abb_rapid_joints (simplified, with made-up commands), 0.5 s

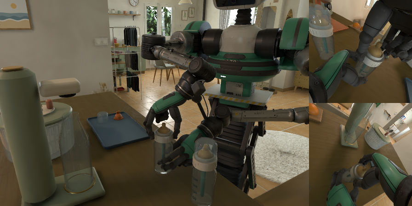R joints 91 12 -97 79 60 -105 123, 533 -49 126, 1 -1 -100, 52 -85 1, 51, tips 15 13 125, 25 78 125, 7 79 125, -10 43 56, -22 42 51. L joints 54 34 -81 101 5 -46 134, 531 -41 48, 27 -74 -61, -92 -38 5, 53, tips 15 -13 124, 24 -81 125, 7 -81 125, -10 -43 56, -22 -42 51. Torso joints 364. Base. Camera 1021 283 429, -76 -57 -32, -60 80 -1
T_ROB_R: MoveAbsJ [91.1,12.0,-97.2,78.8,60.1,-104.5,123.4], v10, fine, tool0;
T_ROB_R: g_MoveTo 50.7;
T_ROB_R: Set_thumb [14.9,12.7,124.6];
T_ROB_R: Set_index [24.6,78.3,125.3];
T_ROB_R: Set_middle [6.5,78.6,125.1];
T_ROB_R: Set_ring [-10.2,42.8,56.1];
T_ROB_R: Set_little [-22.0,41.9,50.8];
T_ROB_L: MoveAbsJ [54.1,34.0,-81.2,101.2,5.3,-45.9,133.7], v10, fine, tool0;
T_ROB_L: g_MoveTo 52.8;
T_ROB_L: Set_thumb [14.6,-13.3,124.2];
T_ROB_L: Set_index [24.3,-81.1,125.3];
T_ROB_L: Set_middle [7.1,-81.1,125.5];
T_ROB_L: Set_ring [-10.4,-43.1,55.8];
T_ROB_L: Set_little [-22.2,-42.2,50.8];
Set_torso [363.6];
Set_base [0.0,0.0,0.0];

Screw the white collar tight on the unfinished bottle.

T_ROB_R: MoveAbsJ [91.0,11.9,-97.1,78.6,60.3,-104.7,123.7], v10, fine, tool0;
T_ROB_R: g_MoveTo 54.6;
T_ROB_R: Set_thumb [15.0,11.2,124.6];
T_ROB_R: Set_index [24.7,80.5,125.4];
T_ROB_R: Set_middle [6.3,80.9,125.4];
T_ROB_R: Set_ring [-10.5,42.3,56.0];
T_ROB_R: Set_little [-21.5,41.5,51.0];
T_ROB_L: MoveAbsJ [53.8,33.7,-81.1,101.2,4.7,-46.5,134.2], v10, fine, tool0;
T_ROB_L: g_MoveTo 37.6;
T_ROB_L: Set_thumb [21.6,-48.3,115.2];
T_ROB_L: Set_index [22.6,-63.3,122.4];
T_ROB_L: Set_middle [6.4,-63.5,120.7];
T_ROB_L: Set_ring [-10.7,-42.6,55.6];
T_ROB_L: Set_little [-21.6,-41.7,51.1];
Set_base [0.1,0.0,0.0];
